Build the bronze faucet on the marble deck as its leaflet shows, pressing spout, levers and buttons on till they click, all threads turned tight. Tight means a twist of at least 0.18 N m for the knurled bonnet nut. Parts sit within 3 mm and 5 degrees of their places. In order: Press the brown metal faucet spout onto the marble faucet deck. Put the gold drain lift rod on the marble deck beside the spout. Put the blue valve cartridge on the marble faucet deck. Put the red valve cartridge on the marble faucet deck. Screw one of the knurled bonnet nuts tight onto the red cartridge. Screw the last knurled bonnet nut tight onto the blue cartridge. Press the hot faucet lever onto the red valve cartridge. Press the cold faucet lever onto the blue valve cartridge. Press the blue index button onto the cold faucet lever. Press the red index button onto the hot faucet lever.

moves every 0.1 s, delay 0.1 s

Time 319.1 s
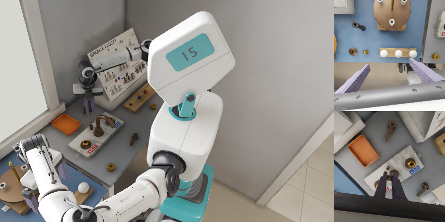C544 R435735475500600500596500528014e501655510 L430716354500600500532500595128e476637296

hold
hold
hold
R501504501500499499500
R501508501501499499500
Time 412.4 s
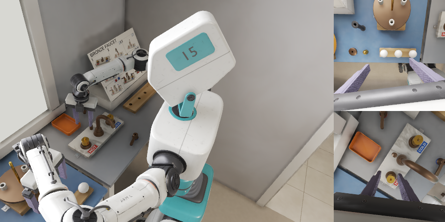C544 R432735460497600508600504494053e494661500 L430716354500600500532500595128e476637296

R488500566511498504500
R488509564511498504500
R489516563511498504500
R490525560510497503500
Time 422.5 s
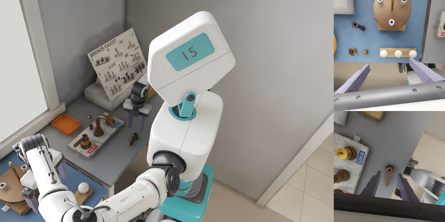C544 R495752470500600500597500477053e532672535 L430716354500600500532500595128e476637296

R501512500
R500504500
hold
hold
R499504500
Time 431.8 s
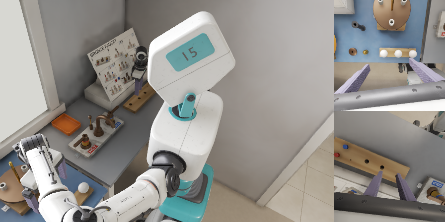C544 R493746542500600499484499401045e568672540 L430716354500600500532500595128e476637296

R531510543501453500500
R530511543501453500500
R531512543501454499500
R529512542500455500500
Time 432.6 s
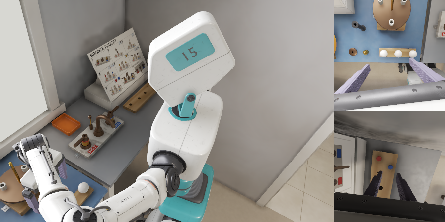C544 R519756579500600499593500462045e579673538 L430716354500600500532500595128e476637296

R502503504
hold
hold
R500500500
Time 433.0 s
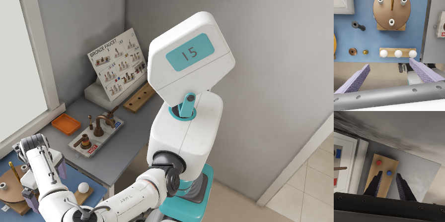C544 R520758581500600500595500468045e579673538 L430716354500600500532500595128e476637296

hold
R500504500500500500491
R500510500
R500515500
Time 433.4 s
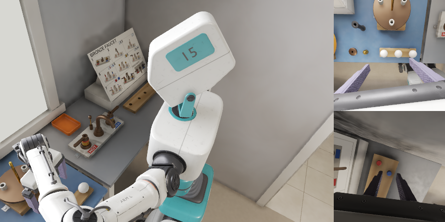C544 R519760581500600500595500468045e578673538 L430716354500600500532500595128e476637296

R500516500
R499512500
hold
R500501500
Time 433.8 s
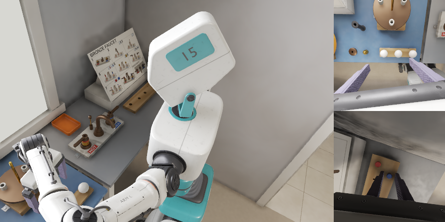C544 R519765581500600500595500468036e577674539 L430716354500600500532500595128e476637296

hold
hold
hold
hold
R500500500500500500464
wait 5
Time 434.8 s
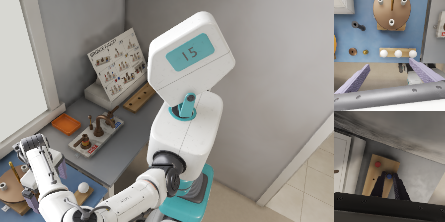C544 R519765581500600500595500468017e577674539 L430716354500600500532500595128e476637296

hold
hold
R500496500
R500488500
R494480492500499500500
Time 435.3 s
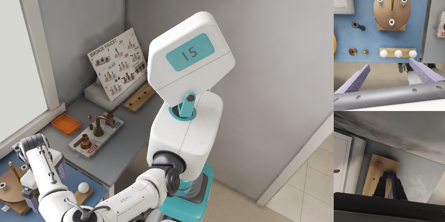C544 R519762581500600500595500468016e578673538 L430716354500600500532500595128e476637296

R484475478500498499500
R475474464500498499500
R468477455500498500500
R465481450499497500500
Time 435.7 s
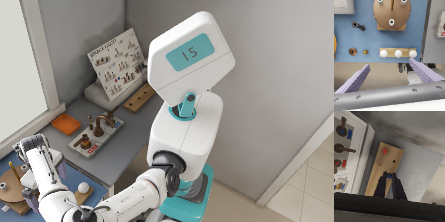C544 R510752567500600501596500471016e578672538 L430716354500600500532500595128e476637296

R464484449499497500500
R464487448499497500500
R463489447499497500500
R463490447499497500500e466499505
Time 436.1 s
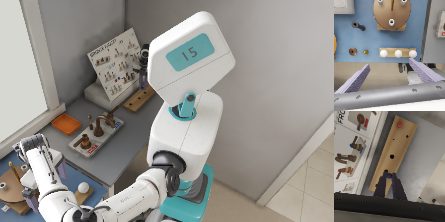C544 R496746547500600501597500475016e572673539 L430716354500600500532500595128e476637296

R462490448499497500500
R463491448499497500500
R463493447499497500500
R463495447500497500500
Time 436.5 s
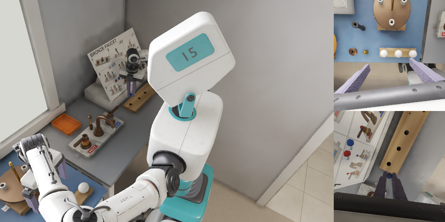C544 R480742524501600500598499479016e556673540 L430716354500600500532500595128e476637296

R463496447500497500500
R463497448500497501500
R465500451499497501500e453500483
R472503461499497501500e463500484
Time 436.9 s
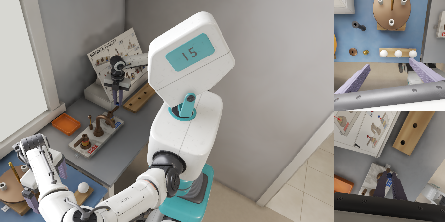C544 R463740498501600501599499484016e528674533 L430716354500600500532500595128e476637296

R482506475e477500489
R491507487e489503494
hold
hold
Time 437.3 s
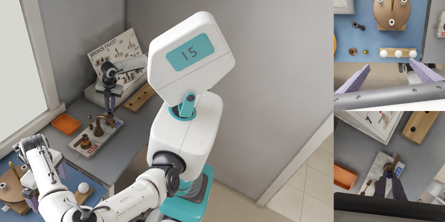C544 R458742490500600500599500486016e522674530 L430716354500600500532500595128e476637296

hold
hold
R500503501
R500507501
R500509501
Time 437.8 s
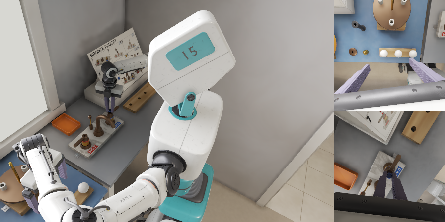C544 R458743491500600500599500486016e522675530 L430716354500600500532500595128e476637296

R500510500
R500509500
R500509500
R500509501
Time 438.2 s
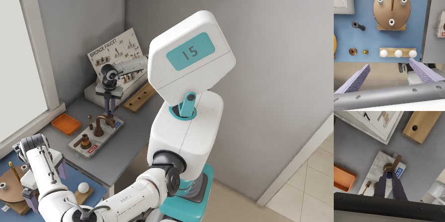C544 R458746491500600500599500486016e522676530 L430716354500600500532500595128e476637296

hold
hold
R500506501
R500503501
R500501501
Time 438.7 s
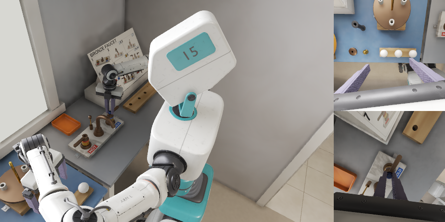C544 R458746491500600500599500486016e522676530 L430716354500600500532500595128e476637296

R500498501
hold
hold
hold
R500498501501500500520
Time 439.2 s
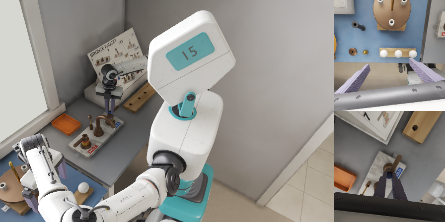C544 R458746491500600500599500486016e522676530 L430716354500600500532500595128e476637296

hold
hold
hold
hold
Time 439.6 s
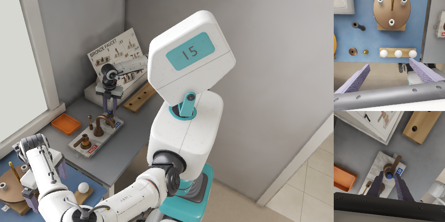C544 R458745491500600500599500486036e522676530 L430716354500600500532500595128e476637296

hold
R500496499
R500490500
R503486506
R510485516
R517489530
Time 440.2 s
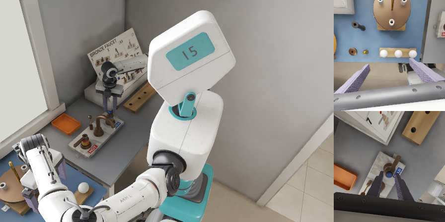C544 R458742492500600501599500486036e523674530 L430716354500600500532500595128e476637296

R524497543
R529503551
R531506553
R530507554
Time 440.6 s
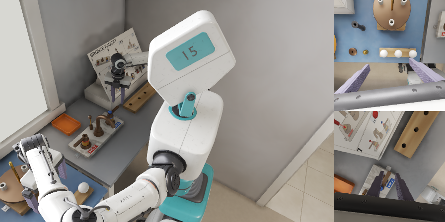C544 R468740509500600500599500486036e538673537 L430716354500600500532500595128e476637296

R530509554
R530510553
R530511553
R530511553
